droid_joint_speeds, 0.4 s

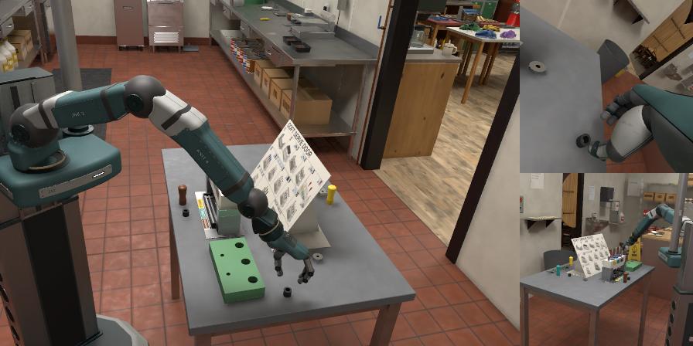R joints -26 62 74 7 0, 687 324 925, 1 0 -100, 90 44 1, 40, tips 15 19 124, 21 74 125, 4 75 125. Torso joints 748. Base. Camera 1157 -431 1714, -55 68 -49, 75 65 7

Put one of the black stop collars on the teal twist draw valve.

[0.00, 0.21, -0.10, -0.11, 0.00, 0.65, 0.000, 0.019, -0.003, 0.000, -0.005, 0.000, 0.000, -0.003, 0.000, 0.000, 0.000, 0.000, 0.000]
